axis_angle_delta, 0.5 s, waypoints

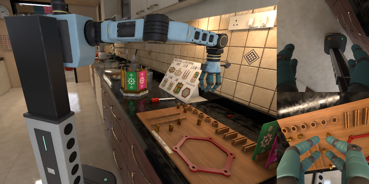R 181 -725 197, 1 1 -100, -88 -47 -1, 12, tips 19 -14 131, 19 14 131, -19 14 131, -19 -14 131. L 378 249 360, 0 0 -100, 0 -100 0, 112, tips 19 66 131, 19 -66 131, -19 -66 131, -19 66 131. Base. Camera -595 -629 415, 90 31 -32, 33 -95 1

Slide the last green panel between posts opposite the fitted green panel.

right position: -5.7 -6.2 -0.9; rotation: -0.07 0.02 1.00 11.4; thumb: 0.0 0.0 0.0; index: 0.0 0.0 0.0; middle: 0.0 0.0 0.0; ring: 0.0 0.0 0.0
left position: 0.0 0.0 0.0
base: 0.0 0.0 0.0
